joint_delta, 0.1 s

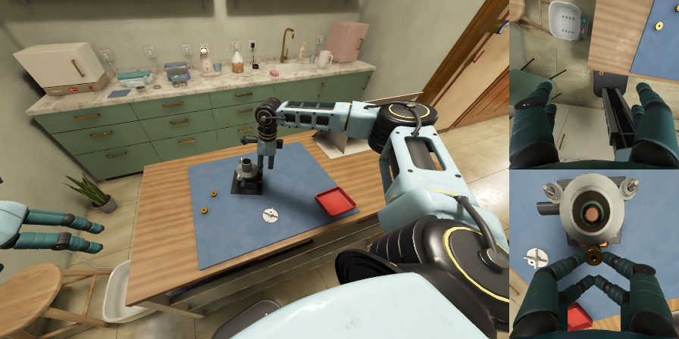R joints 97 56 -104 92 -87 81 -111, 510 -294 118, 0 0 -100, 83 -55 0, 18, tips 19 -17 130, 19 17 131, -19 6 127, -19 -6 127. L joints 131 63 -104 126 -62 98 -28, 353 213 296, 0 0 -100, 0 -100 0, 112, tips 19 66 131, 19 -66 131, -19 -66 131, -19 66 131. Torso joints 743. Base. Head -28 47. Camera 124 -38 583, 60 -33 -73, -47 -88 0

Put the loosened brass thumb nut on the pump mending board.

R493491508477498500177486t500510496i500482492m500494497r500506497 L500501500501500500500500 B500500500 E501500
